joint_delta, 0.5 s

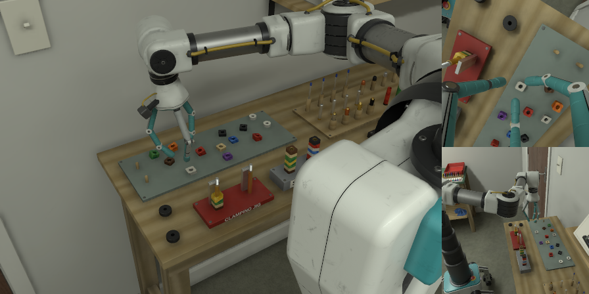R joints 79 31 -87 96 80 -94 75, 588 -128 95, -6 -10 -99, 98 -18 -4, 35, tips 0 -24 199, 21 12 199, -21 12 200. Torso joints 419. Camera -102 308 748, 61 -49 -62, -63 -78 -1

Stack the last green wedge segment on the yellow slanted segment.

R487376511176487593290501t500501501i500500500m500500500 T501
